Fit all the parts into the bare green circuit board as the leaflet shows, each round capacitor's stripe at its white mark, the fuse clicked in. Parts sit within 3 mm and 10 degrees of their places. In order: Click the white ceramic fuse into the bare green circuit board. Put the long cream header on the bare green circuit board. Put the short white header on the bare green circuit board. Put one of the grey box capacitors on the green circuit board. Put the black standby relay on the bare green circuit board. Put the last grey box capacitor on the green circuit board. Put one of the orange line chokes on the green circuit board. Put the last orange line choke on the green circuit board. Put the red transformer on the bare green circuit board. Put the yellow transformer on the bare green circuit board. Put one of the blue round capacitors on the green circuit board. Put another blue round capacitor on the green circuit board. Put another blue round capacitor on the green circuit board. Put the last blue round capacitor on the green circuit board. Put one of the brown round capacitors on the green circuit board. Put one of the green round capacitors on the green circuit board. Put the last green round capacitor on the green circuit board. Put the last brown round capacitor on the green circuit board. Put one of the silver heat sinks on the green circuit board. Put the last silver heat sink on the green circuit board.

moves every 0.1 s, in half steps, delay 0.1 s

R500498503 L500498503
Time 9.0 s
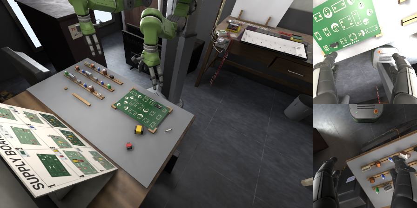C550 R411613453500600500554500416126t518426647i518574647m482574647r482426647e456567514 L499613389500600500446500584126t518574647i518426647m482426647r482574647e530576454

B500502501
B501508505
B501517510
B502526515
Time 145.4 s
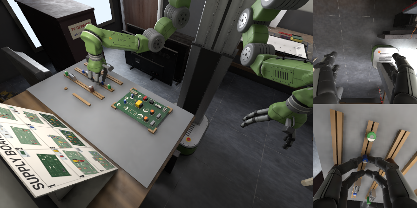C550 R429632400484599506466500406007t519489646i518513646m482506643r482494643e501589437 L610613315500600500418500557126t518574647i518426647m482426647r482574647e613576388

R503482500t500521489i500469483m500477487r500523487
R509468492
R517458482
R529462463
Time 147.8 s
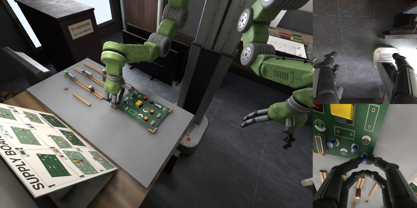C550 R458629363484599506466500406006t519490646i518512646m482505643r482495643e509588422 L610613315500600500418500557126t518574647i518426647m482426647r482574647e613576388

R501506501
R501504501
R500504503
hold
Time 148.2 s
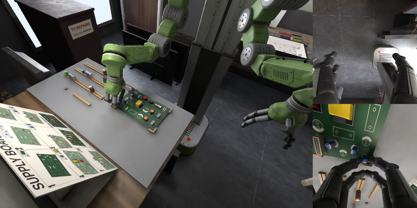C550 R458631363484599506466500406006t519490646i518512646m482505643r482495643e509588422 L610613315500600500418500557126t518574647i518426647m482426647r482574647e613576388

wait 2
Rt500511495i500484493m500488494r500512494
R501496501t500501500i500499500m500499500r500501500
Rt500499500i500501500m500501500r500499500
Rt500499500i500501500m500501500r500499500
Rt500498499i500501499m500501499r500499499
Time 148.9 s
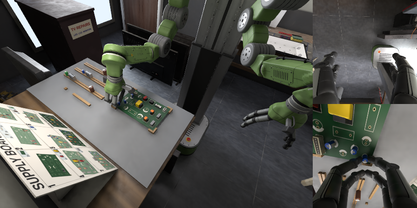C550 R458631363484599506466500406010t519488646i518514647m482507644r482493644e509588422 L610613315500600500418500557126t518574647i518426647m482426647r482574647e613576388

Rt500498499i500502499m500502499r500498499
R500492503t500497500i500503500m500503500r500497500
R498482504m500504501r500496501
R494470508501500501500t500496501i500503501m500508502r500493502
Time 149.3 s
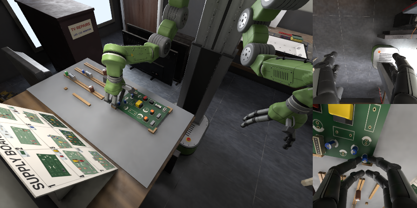C550 R458630363484599506466500406014t519485646i518516646m482509643r482491643e509588422 L610613315500600500418500557126t518574647i518426647m482426647r482574647e613576388

R486466515m500508502r500492502
R473472530501504504500t500497500i500502500m500507502r500493502
R458484546503506506500
R441494563503508506500t500499500i500501500m500503501r500497501
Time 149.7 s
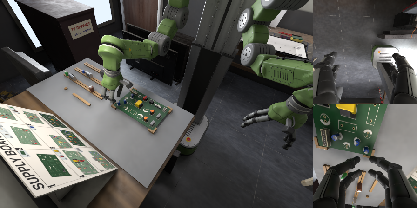C550 R454624366482598506465500406021t519482647i518518647m482517646r482484645e508586422 L610613315500600500418500557126t518574647i518426647m482426647r482574647e613576388

R426496577504510507500
R414498587505510509500
R410498591505510512500
R407498594506512513500
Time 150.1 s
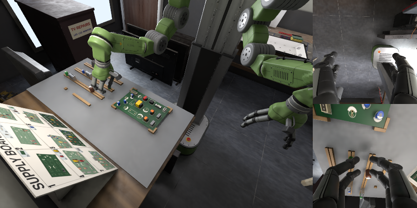C550 R439623381478597510459500409022t519481646i518519646m482519646r482481646e504587428 L610613315500600500418500557126t518574647i518426647m482426647r482574647e613576388

R408498596506512513500
R408496596505512512500
R407496594507512510500
R413498589507512510500
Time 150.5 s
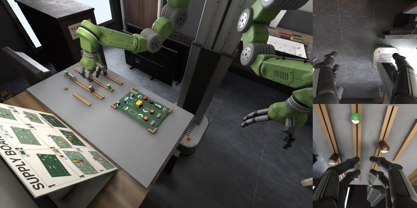C550 R419623401471595516452500412022t519481646i518519646m482519646r482481646e497588433 L610613315500600500418500557126t518574647i518426647m482426647r482574647e613576388

R422498581507510510500
R435498566505508509500
R451496550504506507500
R468498534503504506500
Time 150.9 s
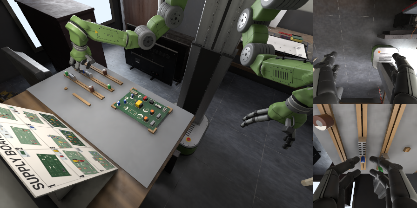C550 R401623418468592522445501416022t519481646i518519646m482519646r482481646e489586437 L609613316500600500418500557126t518574647i518426647m482426647r482574647e613576388

R482502519501502504500
R492506509
R500508503
hold
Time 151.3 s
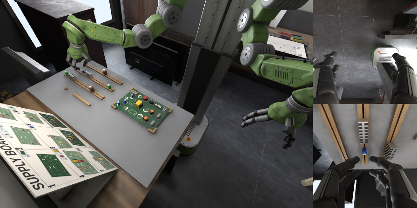C550 R396624423466591524443500418022t519481646i518519646m482519646r482481646e487585438 L609613316500600500418500557126t518574647i518426647m482426647r482574647e613576388

R503500500
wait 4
R503498500
hold
hold
hold
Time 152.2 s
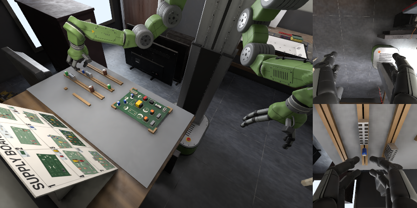C550 R396625423465591524443500417022t519481646i518519646m482519646r482481646e487586438 L609613316500600500418500557126t518574647i518426647m482426647r482574647e613576388

R503508500
R503518500
R503522500
R501522501t500503500i500498500m500498500r500502500
R501516501t500505500i500495500m500495500r500505500
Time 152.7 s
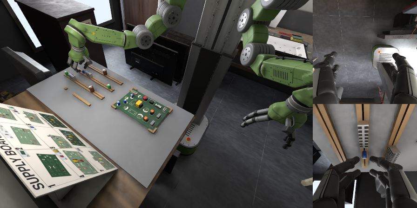C550 R397628423466591524443500418022t519481646i518519646m482519646r482481646e488586438 L610613316500600500418500557126t518574647i518426647m482426647r482574647e613576388

R501508501
Rt500505500i500495500m500495500r500505500
Rt500505500i500495500m500495500r500505500
Rt500505500i500495500m500495500r500505500
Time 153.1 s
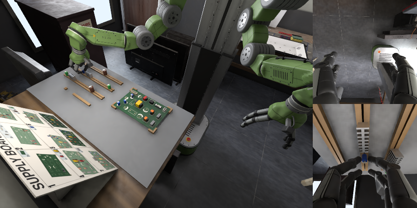C550 R396631423466591524443500418013t519486646i518514646m482515647r482485646e488587438 L609613316500600500418500557126t518574647i518426647m482426647r482574647e613576388

Rt500499500i500500499m500495500r500505500
Ri500500499m500495500r500505500
Rt500499499m500495500r500505500
Rm500495500r500505500
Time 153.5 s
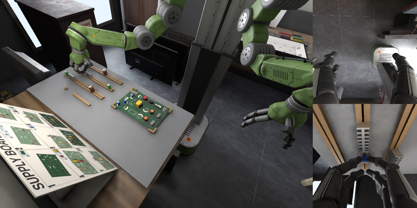C550 R396630423465591524443500418012t519486647i518514647m482509647r482491647e488587438 L610613316500600500418500557126t518574647i518426647m482426647r482574647e613576388

Rt500510497i500488496m500489495r500510495
Rt500518492i500477489m500478487r500521487
Rt500523488i500469482m500471480r500529480
R503490500
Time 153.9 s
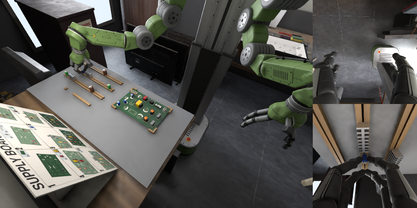C550 R396631423466591524443500418008t519489646i518512646m482505646r482494646e488587438 L609613315500600500418500557126t518574647i518426647m482426647r482574647e613576388

R506480497501496501500i500469483r500528482
R510464493501488501500t500521489i500470483
R518452487500478500500
R528454477500462500500
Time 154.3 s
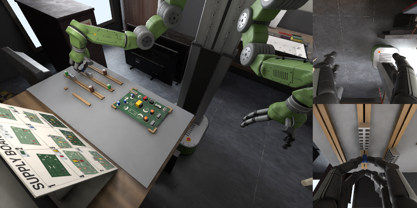C550 R397627422464590523447500415006t519489646i518512646m482505645r482495645e489587438 L609613315500600500418500557126t518574647i518426647m482426647r482574647e613576388

R537466469500450500500
R545482460500438500500
R551492455500428500500
R556500452500422497500
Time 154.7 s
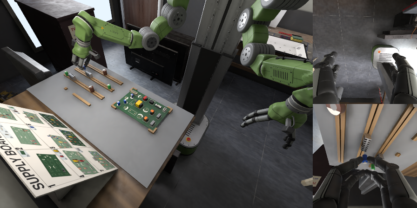C550 R404619415458590509480500402006t519489646i518512646m482505645r482495645e496590440 L610613316500600500418500557126t518574647i518426647m482426647r482574647e613576388

R559500449500420497500
R561500451500420500500
R562500452500418500500
R562498452499418499500
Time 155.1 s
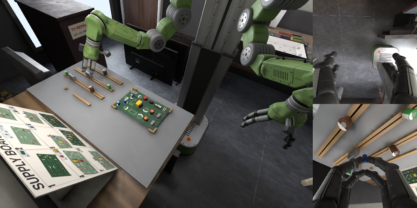C550 R417619404460591485537501407006t519489646i518512646m482505645r482495645e505593444 L610613315500600500418500557126t518574647i518426647m482426647r482574647e613576388

R565500453499418499500
R566500454499420499500
R568500456499420499500
R568498456499418499500
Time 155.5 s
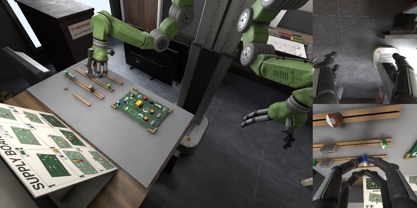C550 R431619393476591466583501444006t519489646i518512646m482505645r482495645e509594446 L610613315500600500418500557126t518574647i518426647m482426647r482574647e613576388

R572500457499418499500
R572500460499418499500
R570498461500418500500
R570498461500420500500
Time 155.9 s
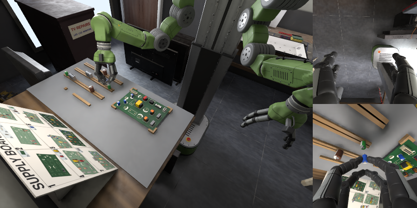C550 R446619384500591458600500501006t519489646i518512646m482505645r482495645e509592444 L610613315500600500418500557126t518574647i518426647m482426647r482574647e613576388

R571500463501420499500
R567500467500424497500
R560500471499432499500
R551504476500442500500
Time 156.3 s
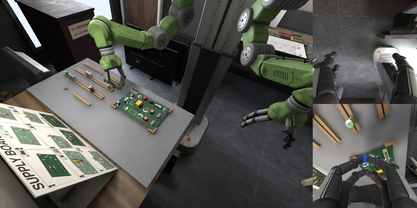C550 R462620376523591465583500555006t519489646i518512646m482505645r482495645e507587440 L610613315500600500418500557126t518574647i518426647m482426647r482574647e613576388

R541512482500454500500
R528522489499470499500e502484490 Le500502500
R516530497499484499500
R507528499500492500500
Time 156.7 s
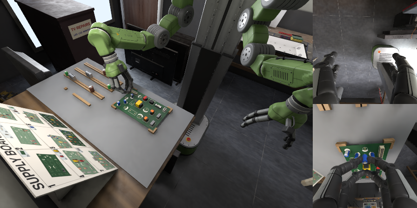C550 R471622372534591475559500580006t519489646i518512646m482505645r482495645e507583436 L610613315500600500418500557126t518574647i518426647m482426647r482574647e613576388

R503522500
R501510501
R500504503
hold
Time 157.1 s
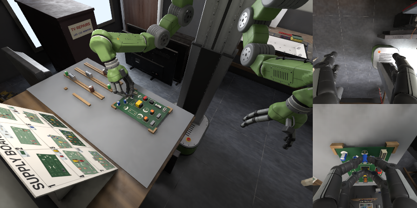C550 R472627371535591477556499583006t519489646i518512646m482505645r482495645e507583436 L610613315500600500418500557126t518574647i518426647m482426647r482574647e613576388

hold
hold
R501500501
R501504501
R501506501
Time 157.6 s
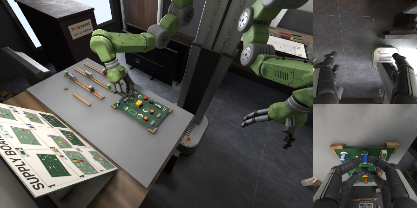C550 R472628371535591477557500582006t519489646i518512646m482505645r482495645e507584436 L610613315500600500418500557126t518574647i518426647m482426647r482574647e613576388

R499506501
R499506501
R501506501
R503506503
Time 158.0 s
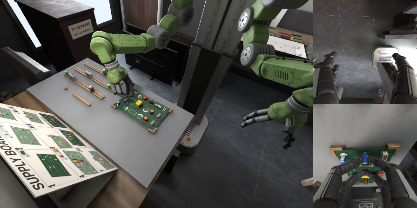C550 R471629371535591477557500582006t519489646i518512646m482505645r482495645e507584436 L610613315500600500418500557126t518574647i518426647m482426647r482574647e613576388

R501504501
R501502501
hold
hold
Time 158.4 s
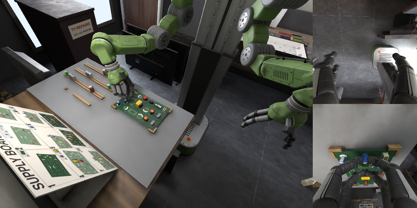C550 R472630371535591477557500582006t519489646i518512645m482505645r482495645e508585436 L610613315500600500418500557126t518574647i518426647m482426647r482574647e613576388

Rt500511495i500484493m500485492r500515492
R501498501t500501500i500499500m500499500r500501500
Rt500499500i500501500m500501500r500499500
Rt500499500i500501500m500501500r500499500
Rt500498499i500501499m500501499r500499499
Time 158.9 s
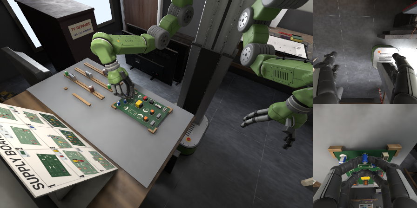C550 R472630371535591477557500582010t519487646i518514646m482507646r482493646e508585436 L610613315500600500418500557126t518574647i518426647m482426647r482574647e613576388

R501498501t500498499i500502499m500502499r500498499
R500492503t500495500i500505500m500508500r500492500
R500482503t500496501i500504501
R497470503500502500500t500492501i500509501m500512501r500488501
